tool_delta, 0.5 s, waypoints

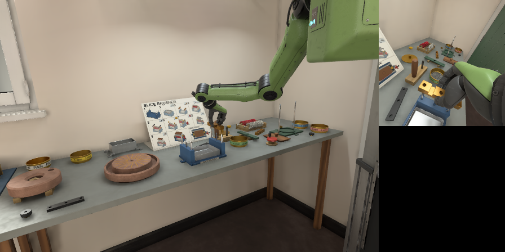R 126 274 1092, -8 96 26, 88 -5 47, 19, tips 15 25 124, 24 59 125, 7 59 125, -10 43 56. Base. Camera 438, -1 25 97, 100 5 0

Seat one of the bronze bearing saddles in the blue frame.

R497497516500500500486t501516496i499491497m499491496r500499500 B500500500
